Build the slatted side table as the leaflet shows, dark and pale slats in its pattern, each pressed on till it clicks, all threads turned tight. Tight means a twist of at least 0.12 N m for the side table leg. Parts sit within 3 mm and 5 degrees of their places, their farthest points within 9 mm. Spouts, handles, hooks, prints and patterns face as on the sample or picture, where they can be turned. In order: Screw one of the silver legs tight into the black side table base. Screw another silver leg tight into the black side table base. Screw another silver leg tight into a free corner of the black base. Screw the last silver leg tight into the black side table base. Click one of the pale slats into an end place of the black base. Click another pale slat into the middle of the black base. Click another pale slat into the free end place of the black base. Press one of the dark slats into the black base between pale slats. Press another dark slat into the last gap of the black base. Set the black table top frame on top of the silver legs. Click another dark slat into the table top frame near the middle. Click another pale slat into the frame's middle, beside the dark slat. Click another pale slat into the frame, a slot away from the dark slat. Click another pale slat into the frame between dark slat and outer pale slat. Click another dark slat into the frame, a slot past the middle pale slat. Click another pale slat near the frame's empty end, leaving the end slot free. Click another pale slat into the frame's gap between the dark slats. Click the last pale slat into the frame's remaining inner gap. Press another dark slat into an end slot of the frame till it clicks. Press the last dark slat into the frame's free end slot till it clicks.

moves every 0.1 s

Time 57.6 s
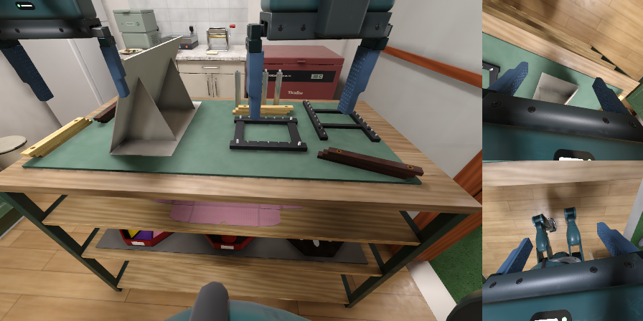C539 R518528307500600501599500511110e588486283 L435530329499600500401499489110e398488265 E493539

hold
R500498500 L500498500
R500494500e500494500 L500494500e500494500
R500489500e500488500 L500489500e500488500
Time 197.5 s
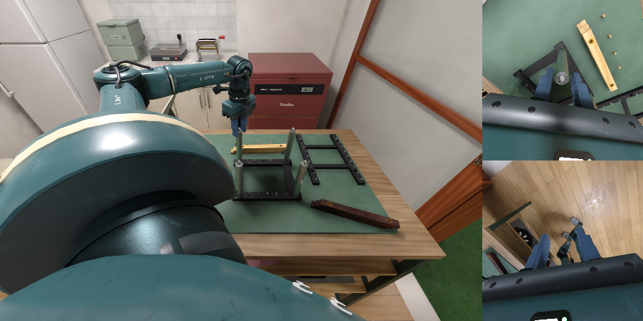C543 R626564194500600500474500403045e587522130 L498600393498600501563501577031e437541349 E557543

L500500500500443500500
L500500500500443500500
L500500500500443500500
L500500500500447500500
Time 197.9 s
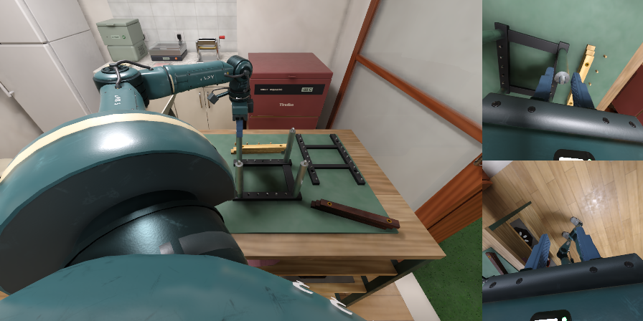C543 R626564194500600500474500403045e587522130 L498600393498600501487499599031e437541349 E557543

L500500500500466500500
hold
hold
hold
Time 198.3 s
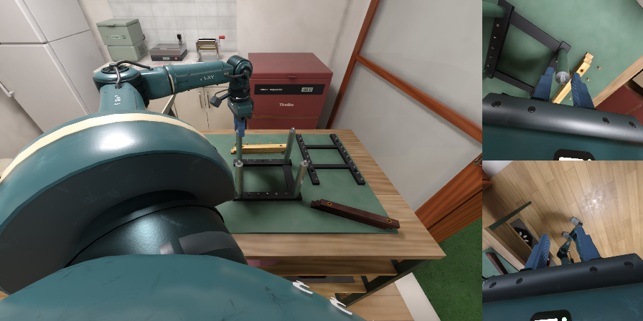C543 R626564194500600500474500403045e587522130 L498600393498600501467499594031e437541349 E557543

L500500500500502500469
L500500500500508500500
L500500500500526500500
L500500500500545500500
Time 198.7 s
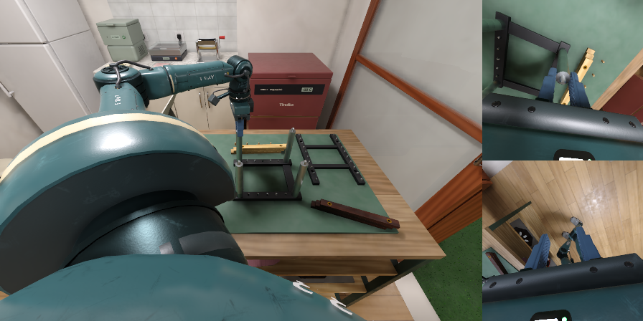C543 R626564194500600500474500403045e587522130 L498600393498600500492499600022e437541350 E557543

L499500500500555500500
L499500500500557500500
L500500501500558500500
L500500501500558500500
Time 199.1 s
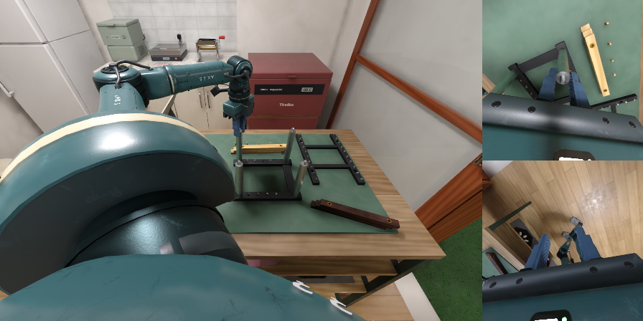C543 R626564194500600500474500403045e587522130 L498600393498600500568501573022e437541350 E557543

L500500501500557500500
L500500501500557500500
L500500501500557500500
L500500501500557500500
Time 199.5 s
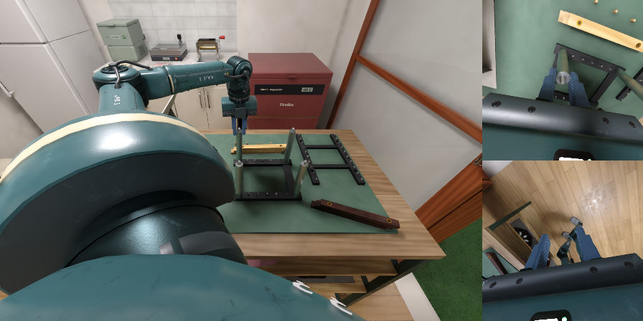C543 R626564194500600500474500403045e587522130 L497600393498600501600502500022e437541349 E557543

L500500502500558500500
L501500502500558500500
L501500502500557500500
L501500501500555500500
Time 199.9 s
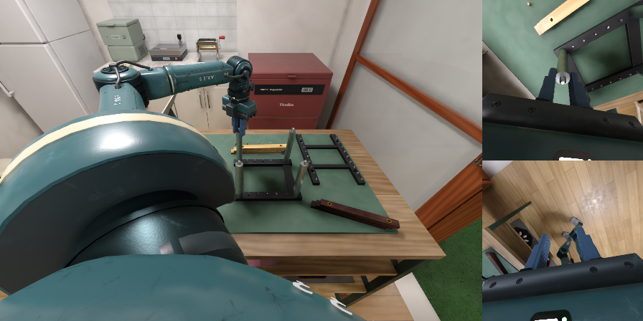C543 R626564194500600500474500403045e587522130 L497600393498600500567502426022e437541350 E557543

L501500501500542500500
L502500501500529500500
L502500501500521500500
L502500501500519499500
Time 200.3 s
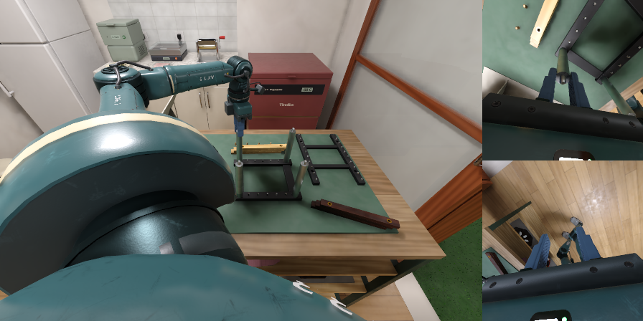C543 R626564194500600500474500403045e587522130 L497600393498600500531501405022e438542350 E557543

L502500501500519499500
L502500501500521499500
L502500501500534499500
L502500500500548499500
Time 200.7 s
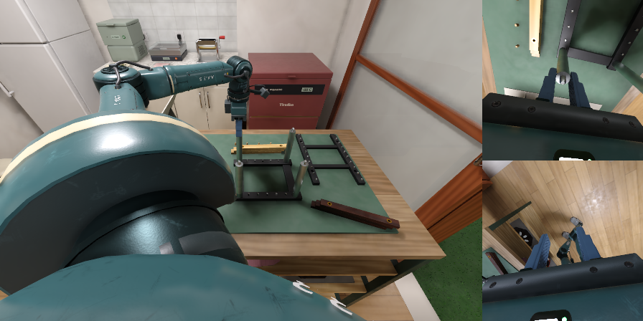C543 R626564194500600500474500403045e587522130 L497600393498600501490500401022e437542349 E557543

L502500500500556499500
L502500500499557499500
L502500500499558499500
L502500500499558500500
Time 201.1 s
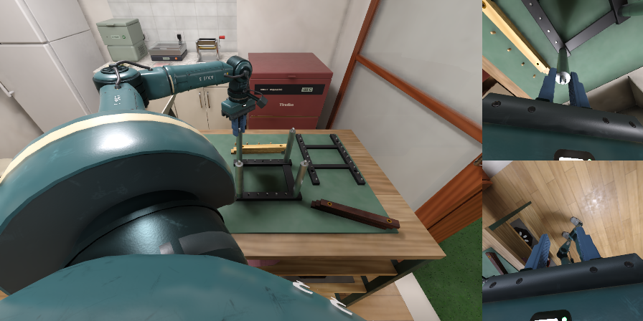C543 R626564194500600500474500403045e587522130 L497600393498600501420499440022e437542349 E557543

L502500499500557500500
L501500499500557500500
L501500499499558500500
L501500499499558500500
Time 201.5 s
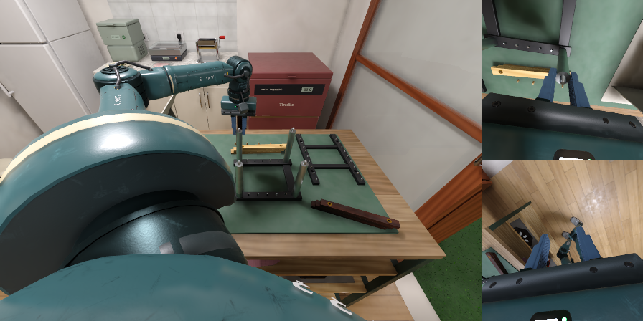C543 R626564194500600500474500403045e587522130 L497600393498600501402498520022e437542349 E557543

L501500499499557500500
L500500499499553500500
L500500499499534500500
L500500499500513500500
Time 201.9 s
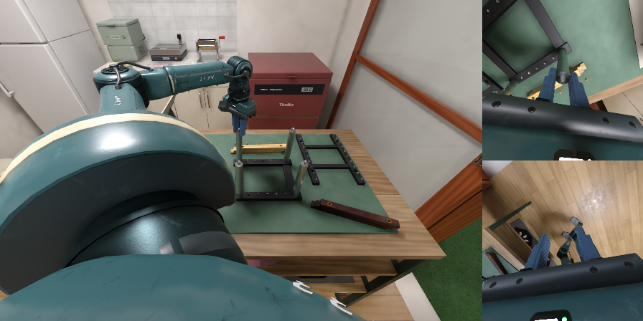C543 R626564194500600500474500403045e587522130 L498600393498600501429498571022e437542349 E557543

hold
hold
L500500500499496500510
L500500500499490500509
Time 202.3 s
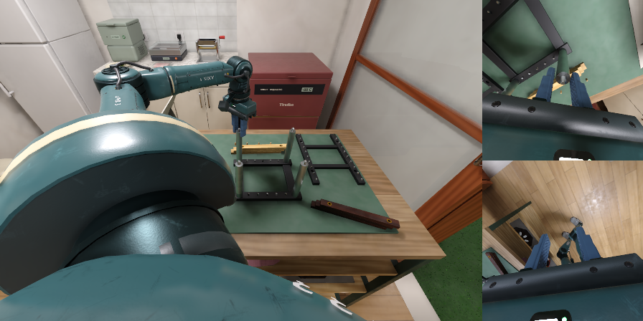C543 R626564194500600500474500403045e587522130 L498600393498600500429499570031e437542349 E557543

L500500500500475500500
L500500500500460500500
L500500500500452500500
L500500500500450500500
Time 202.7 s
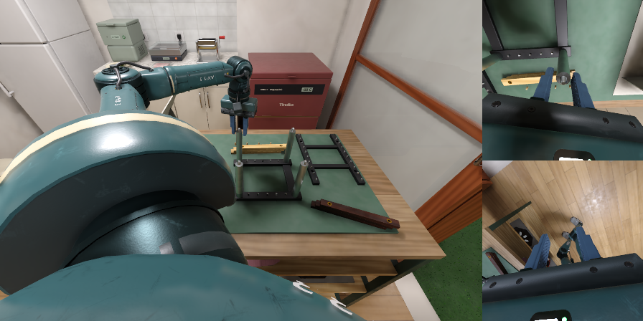C543 R626564194500600500474500403045e587522130 L498600393499600500402499520031e437542349 E557543

L500500500500450501500
L499500500500450501500
L500500500500450500500
L500500500501450500500
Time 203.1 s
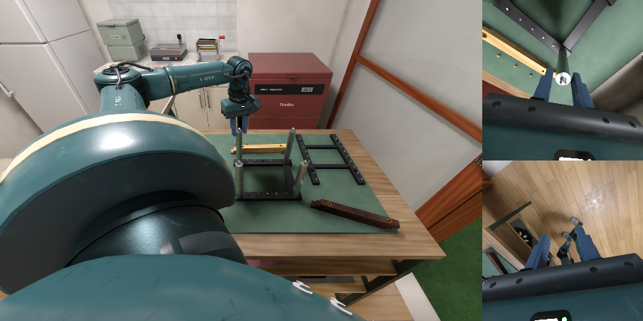C543 R626564194500600500474500403045e587522130 L498600393498600500413499450031e438542349 E557543

L500500500500451500500
L500500500500450500500
L500500500500450500500
L500500500500450500500
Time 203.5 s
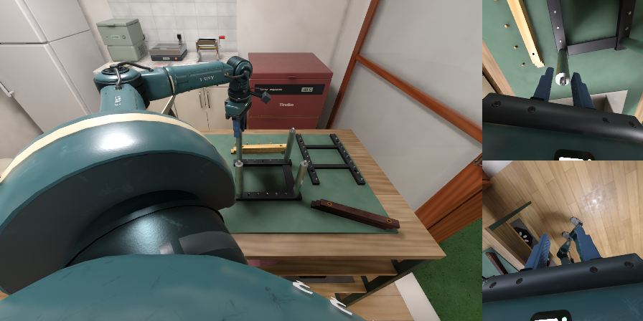C543 R626564194500600500474500403045e587522130 L498600393498600500468500405031e437542349 E557543

L500500500500451500500
L500500500500454500500
L500500500500471500500
L500500500500488500500
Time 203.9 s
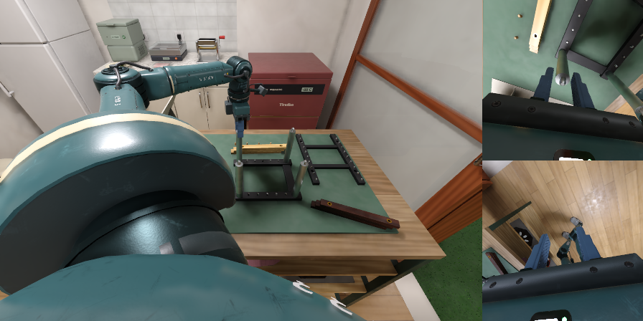C543 R626564194500600500474500403045e587522130 L498600393499600500519500402031e437542349 E557543

hold
hold
L500500500500503501469
L500500500500508500500
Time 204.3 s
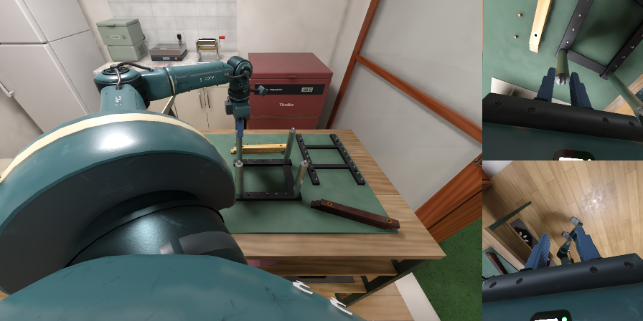C543 R626564194500600500474500403045e587522130 L498600393498600500518501402023e438542349 E557543

L500500500500523500500
L500500500500539500500
L500500500500547500500
L500500500500549500500
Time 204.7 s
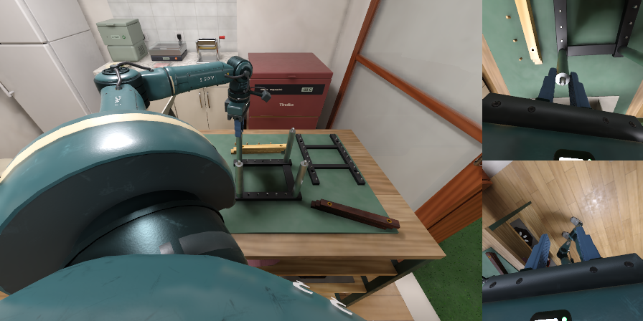C543 R626564194500600500474500403045e587522130 L498600393498600500464500407022e437542349 E557543

L500500501500549500500
L500500501500550500500
L500500501500550500500
L500500501500548500500
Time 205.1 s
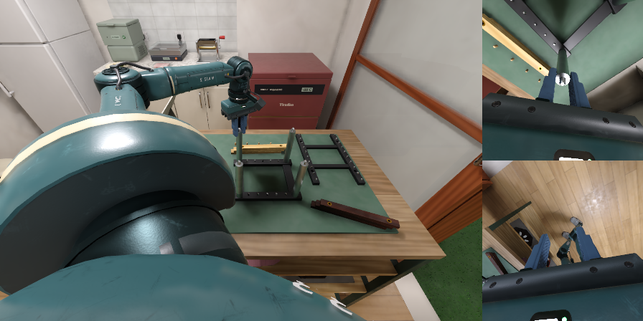C543 R626564194500600500474500403045e587522130 L498600393498600501416498446022e438542350 E557543

L500500501500540500500
L500500501500532500500
L500500501500525500500
L501500500499521500500
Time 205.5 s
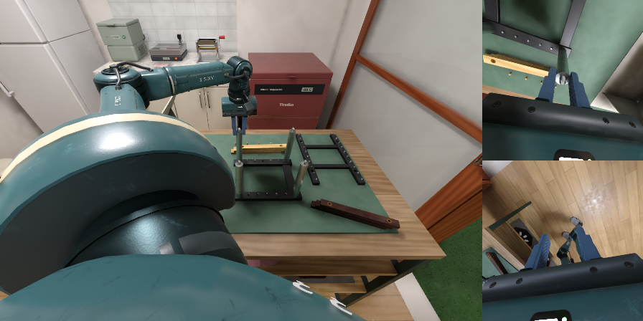C543 R626564194500600500474500403045e587522130 L497600393498600501400498491022e437542349 E557543

L501500500499516500500
L501500500500512500500
hold
hold
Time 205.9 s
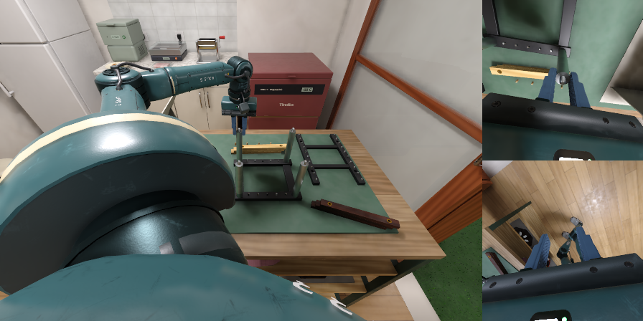C543 R626564194500600500474500403045e587522130 L498600393498600500400498508022e438542350 E557543

hold
L500500500500501500514
hold
L500500500
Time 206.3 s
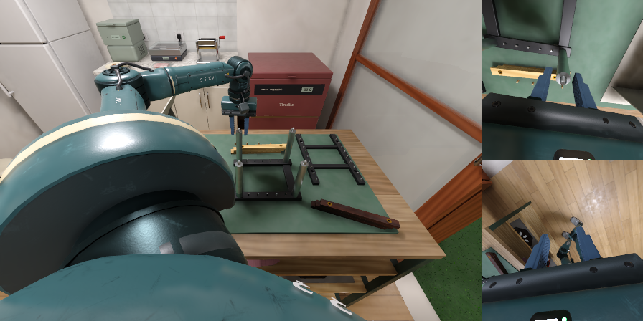C543 R626564194500600500474500403045e587522130 L498600393498600500400498509036e438542350 E557543

hold
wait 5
Le499497500
hold
hold
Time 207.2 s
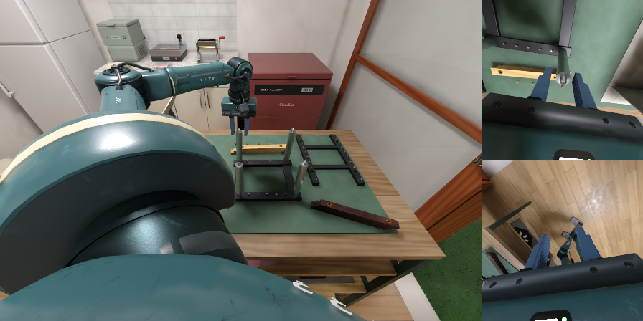C543 R626565194500600500474500403045e587522130 L498601393498600500400498509036e438542350 E557543

Re499500500 Le500496500
L500500500
hold
hold
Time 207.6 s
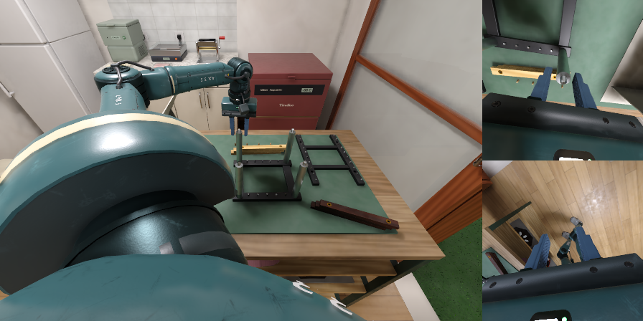C543 R626565194500600500474500403045e587522130 L498601393498600500400498509036e438542350 E557543

hold
hold
Le499501500
Le499501500
Le499500500
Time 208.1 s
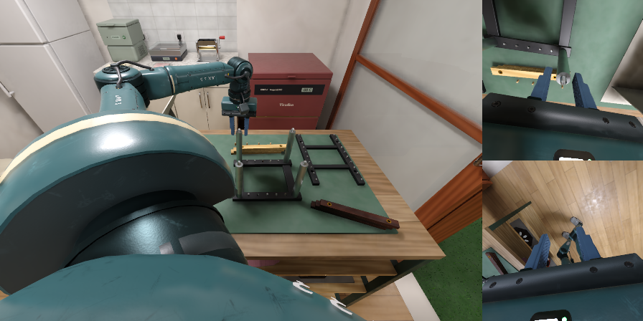C543 R626565194500600500474500403045e587522130 L498601393498600500400498509036e438541350 E557543

Le499499500
Le499499500
L500499501e499500500
Le499499499
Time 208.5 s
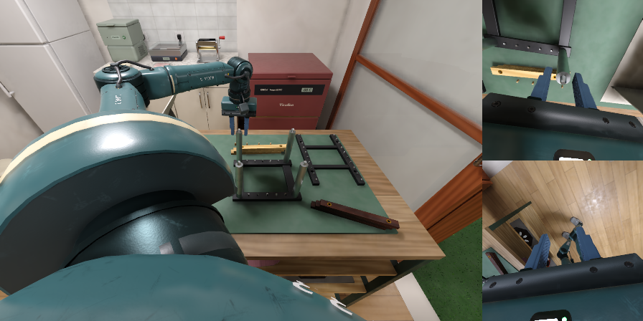C543 R626565194500600500474500403045e587522130 L497601393498600500400498509036e438541350 E557543

Le499498499
L500500500e499499500
Le499499500
Le499500500
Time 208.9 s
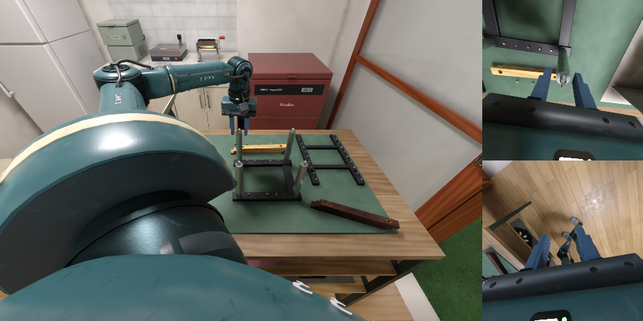C543 R626565194500600500474500403045e587522130 L497601393498600500400498509036e438541350 E557543

Le499500500
Le499500500
hold
hold
